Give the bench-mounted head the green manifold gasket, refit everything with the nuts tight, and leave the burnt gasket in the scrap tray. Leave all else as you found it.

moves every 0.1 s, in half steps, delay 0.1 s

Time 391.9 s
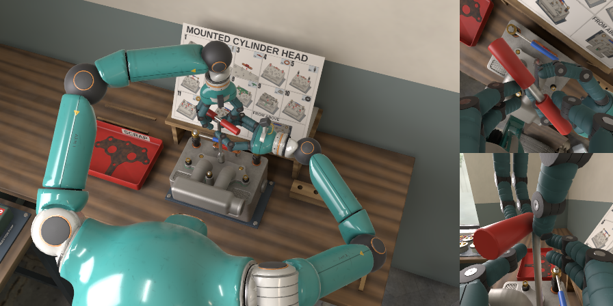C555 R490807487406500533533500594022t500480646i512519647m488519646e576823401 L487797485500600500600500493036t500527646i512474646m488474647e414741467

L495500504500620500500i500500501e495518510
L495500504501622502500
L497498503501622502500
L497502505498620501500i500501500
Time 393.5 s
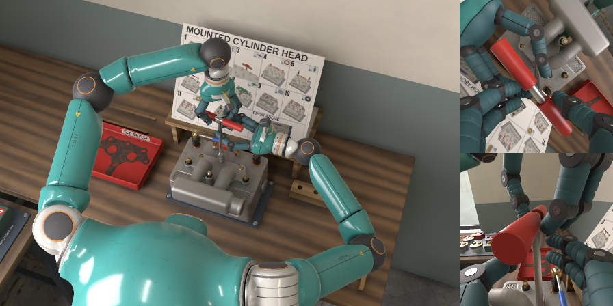C555 R490808487406500533533500594022t500480646i512519647m488519646e576822401 L487797488500600500408500461036t500528646i512475646m488474647e415753472

L498498499500450500500e495486497
L497494497500406500500i500499500
L495478495502384499500
L496464495502378499500
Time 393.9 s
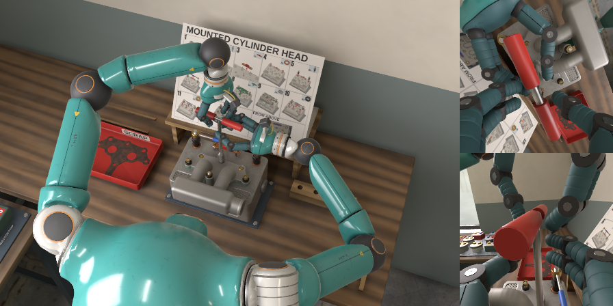C555 R490808487406500533533500594022t500480646i512519647m488519646e576823401 L486795488500600500444500417036t500527646i512474646m488474647e414749471

L498470494499378498500
L500482494499378498500e498470486
L500490494500380500500
L502494493500380500500
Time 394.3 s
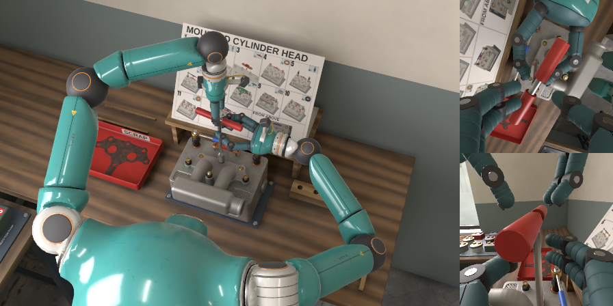C555 R490807487406500533533500594022t500480646i512519647m488519646e576822401 L486791487500600500520500402036t500527646i512474646m488474647e414742468

L503502495500380500500
L503502497500378500500
L505500496500378500500e504476486
L506500498500380500500
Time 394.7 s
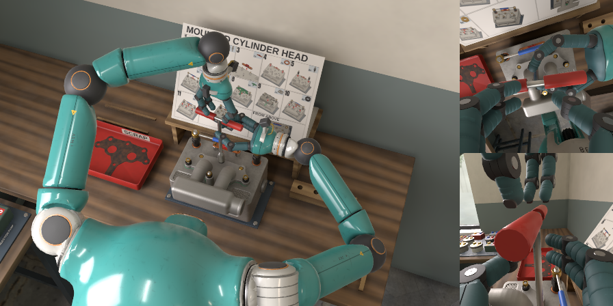C555 R490808487406500533533500594022t500480646i512519647m488519646e576823401 L486791486500600500589500455036t500527646i512474646m488474647e415738465

L506500498502380499500
L506498500502380499500
L507500502500378500500e513476482
L505504503500388500500
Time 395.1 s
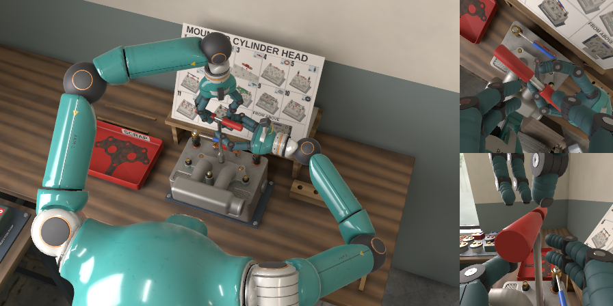C555 R490807487406500533533500594022t500480646i512519647m488519646e576823401 L488791486500600500591500541036t500527646i512474646m488474647e417734462

L503524503500428500500
L501548502500480500500
L498538501500538500500
L495512497500584500500
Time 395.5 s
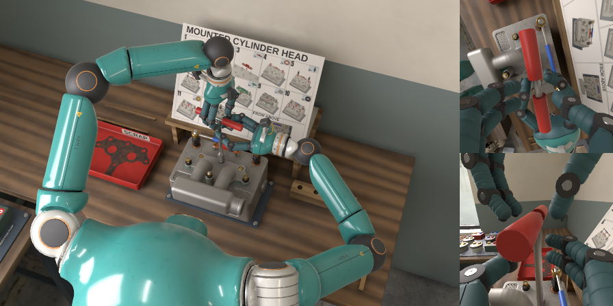C555 R490808487406500533533500594022t500480646i512519647m488519646e576823401 L488797486499600500569500572036t500527646i512474646m488474647e417735463

L495500497500602500500
L495500497500604500500
L494500500500606500500e488514510
L494500502500606500500
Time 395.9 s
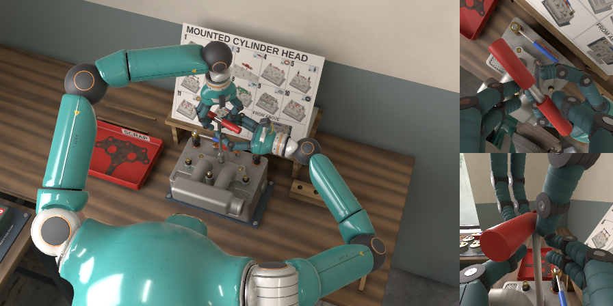C555 R490808487406500533533500594022t500480646i512519647m488519646e576823401 L487798485500600500600500506037t500527646i512474646m488474647e415739466

L496498501500606500500
L496500501498604501500
L495500504500604500500
L497500503500588500500e497510505
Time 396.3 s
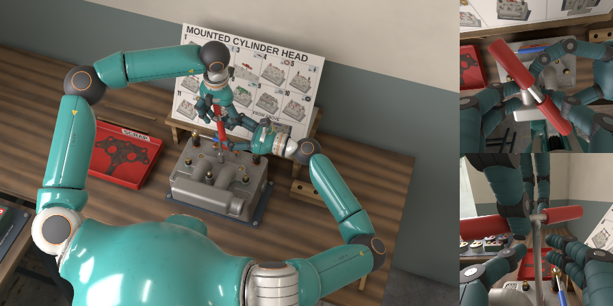C555 R490808487406500533533500594022t500480646i512519647m488519646e576823401 L486797486500600500575500434037t500527646i512473646m488474647e413744469

L500498500500512500500i500501501
L503494497500428500500
L505480496500388500500i500501500
L506466498500380500500
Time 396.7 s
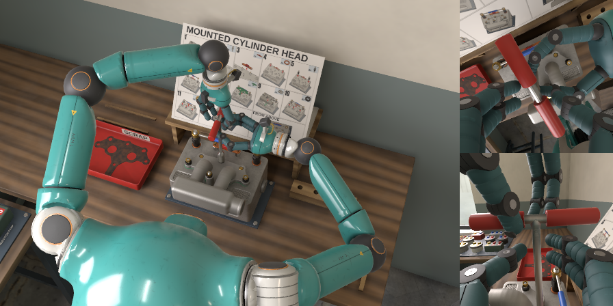C555 R490808487406500533533500594022t500480646i512519647m488519646e576823401 L486797486500600500581500442036t500527646i512474647m488474647e414741467

L506470498500378500500e510464478
L506482498500380500500e509468479
L506490500500380500500e512474482
L507494502500378500500e513476482
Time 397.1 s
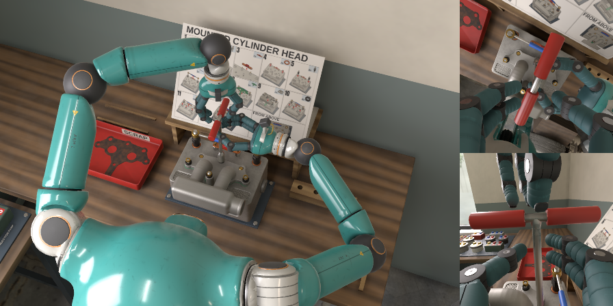C555 R490808487406500533533500594022t500480646i512519647m488519646e576823401 L487791486500600500596500527036t500527646i512474647m488474647e416734463

L505502503500380500500
L503498503500380500500
L502500506500380500500
L502500506500380500500
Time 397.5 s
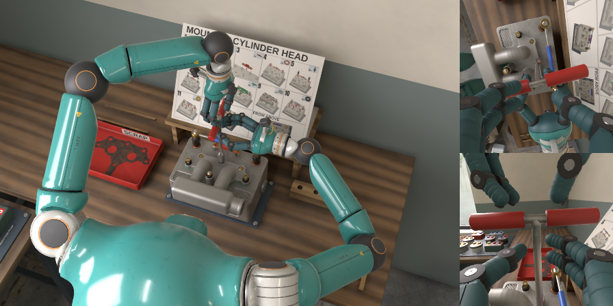C555 R490808487406500533533500594022t500480646i512519647m488519646e576823401 L488791486500600500539500592036t500527646i512474647m488474647e419730459

L500500506502378499500e513476480
L500500506502378499500
L497500505500378500500
L497500505500388500500
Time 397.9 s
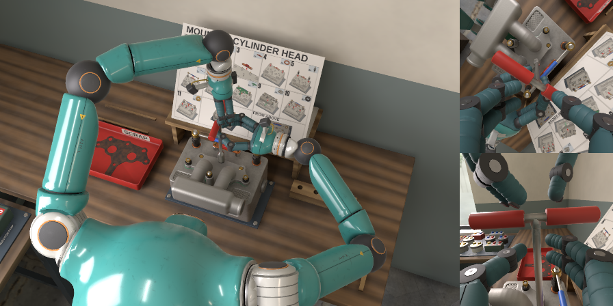C555 R490808487406500533533500594022t500480646i512519647m488519646e576823401 L488791488500600500452500588036t500527646i512474647m488474647e421726455

L497500503500430500500
L498500501500474500500
hold
hold
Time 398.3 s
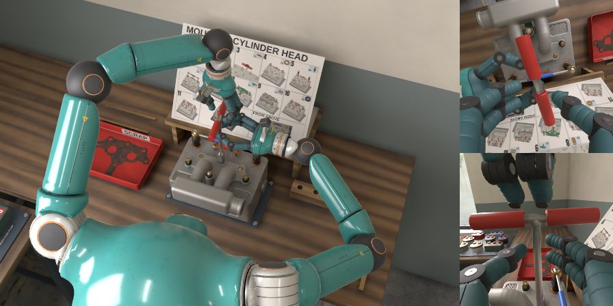C555 R490808487406500533533500594022t500480646i512519647m488519646e576823401 L488791488500600500420500559036t500527646i512474647m488474647e422725454

L501526502
L501548502500508500500
L502538501500550500500
L503512497499594498500e493518519
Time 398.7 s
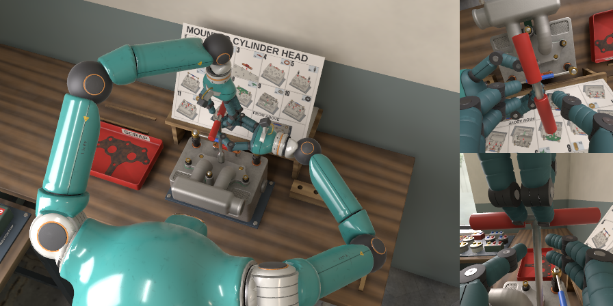C555 R490808487406500533533500594022t500480646i512519647m488519646e576823401 L488797488500600500424500565036t500527646i512474647m488474647e421727456

L503500495500614500500e490516515
L502498493500618500500
L500500494500618500500
L498500494500620500500
